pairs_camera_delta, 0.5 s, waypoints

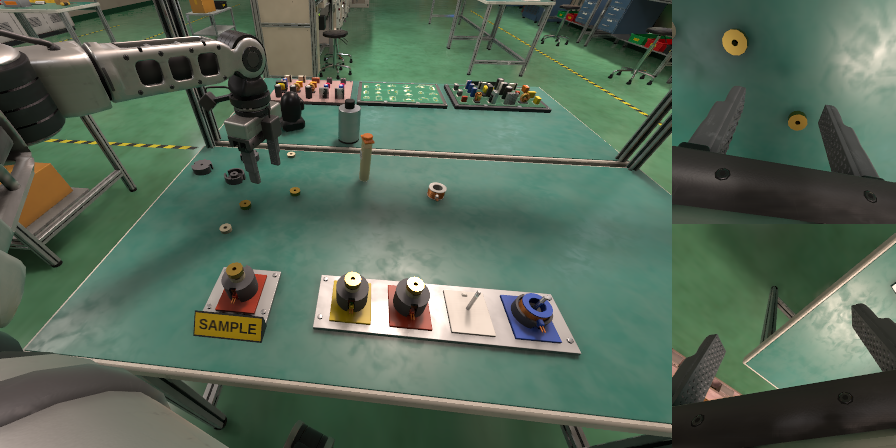R 469 127 41, -1 71 71, -82 -41 41, 110. L -150 -119 581, 0 72 70, 40 -64 66, 64. Base. Head 24 45. Camera 400, 0 -71 -70

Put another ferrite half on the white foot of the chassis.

R: position x=+0 y=+0 z=+0 | L: position x=-100 y=-30 z=+64 rotation rx=+0.4 ry=-7.8 rz=-7.6 | head pan=-0.1 tilt=-0.1
